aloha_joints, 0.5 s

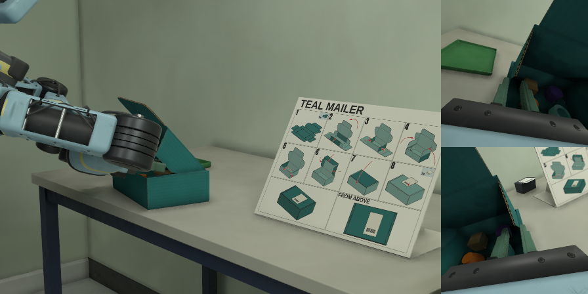R joints 108 35 -105 133 -5 -97 106, 520 -111 884, 96 3 -29, 0 -100 -8, 24. L joints 110 30 -108 132 -3 -105 111, 513 107 879, 96 5 -29, 8 -99 8, 24. Torso joints 345. Base. Camera -60 -1662 1235, 43 89 -18, 90 -44 -1
[1.915, 0.521, -1.886, 2.301, -0.054, -1.825, 1.934, 0.22, 1.881, 0.608, -1.829, 2.324, -0.092, -1.692, 1.845, 0.22, 0.345, 0.000, 0.000, 0.000]

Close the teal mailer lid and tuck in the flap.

[1.997, 0.685, -1.680, 2.454, 0.466, -1.736, 1.764, 0.22, 1.997, 0.751, -1.688, 2.448, 0.433, -1.615, 1.668, 0.01, 0.344, 0.000, 0.000, 0.000]
